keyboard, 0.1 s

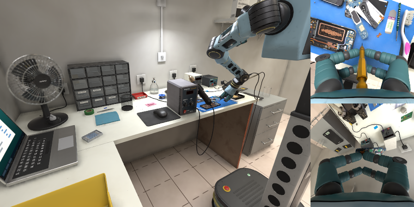R 582 64 1225, 1 88 47, -100 0 3, 0, tips 19 -8 109, 19 8 110, -19 7 109, -19 -7 108. L 489 439 1074, -30 91 30, 71 0 70, 6, tips 19 10 109, 19 -11 110, -19 -6 108, -19 7 108. Base. Camera 1214, -1 39 92, 100 2 0

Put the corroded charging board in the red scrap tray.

R> x1 L> a1 r2 w1 k3 l3 x6 middle 0 1 -2 ring 0 -1 -1
